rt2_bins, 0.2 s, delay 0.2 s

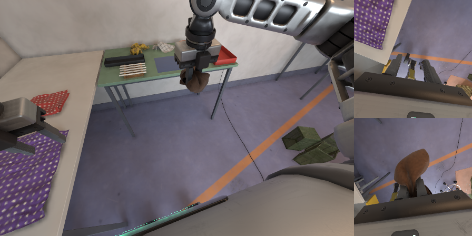R 427 -173 1091, 10 0 -100, 5 -100 1, 16. L 336 245 1062, 12 2 -99, 20 -98 1, 55. Base. Head -17 52. Camera 112 -22 1332, 59 -18 -78, -30 -96 0

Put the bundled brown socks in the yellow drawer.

0 128 128 128 128 128 128 234 128 128 128 128 128 128 127 96 128 128 128 128
